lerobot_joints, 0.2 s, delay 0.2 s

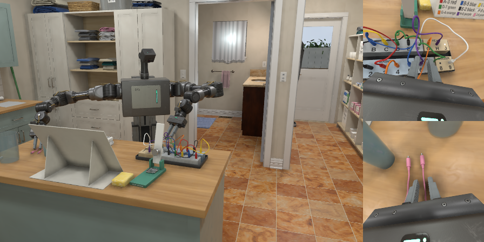R joints 112 112 -116 99 -44 -3 80, 377 -715 16, 66 -8 -74, -11 -99 0, 24. L joints 98 34 -99 100 -39 -9 107, 649 83 126, 49 -55 -68, -75 -67 1, 22. Torso joints 719. Base. Camera 2258 -195 631, -95 20 -25, 21 98 0
{"right_j1.pos": 111.8, "right_j2.pos": 112.1, "right_j3.pos": -115.5, "right_j4.pos": 98.5, "right_j5.pos": -44.4, "right_j6.pos": -2.8, "right_j7.pos": 80.0, "right_grip.pos": 21, "left_j1.pos": 97.8, "left_j2.pos": 33.7, "left_j3.pos": -99.4, "left_j4.pos": 100.5, "left_j5.pos": -38.9, "left_j6.pos": -9.3, "left_j7.pos": 106.9, "left_grip.pos": 20, "t1.pos": 718.9, "forward.pos": 0.0, "left.pos": 0.0, "turn_left.pos": 0.0}

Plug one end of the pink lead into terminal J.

{"right_j1.pos": 111.8, "right_j2.pos": 111.9, "right_j3.pos": -116.0, "right_j4.pos": 98.2, "right_j5.pos": -44.2, "right_j6.pos": -2.5, "right_j7.pos": 80.1, "right_grip.pos": 21, "left_j1.pos": 98.8, "left_j2.pos": 34.0, "left_j3.pos": -98.8, "left_j4.pos": 100.9, "left_j5.pos": -40.0, "left_j6.pos": -8.5, "left_j7.pos": 107.6, "left_grip.pos": 20, "t1.pos": 718.7, "forward.pos": 0.0, "left.pos": 0.0, "turn_left.pos": 0.0}
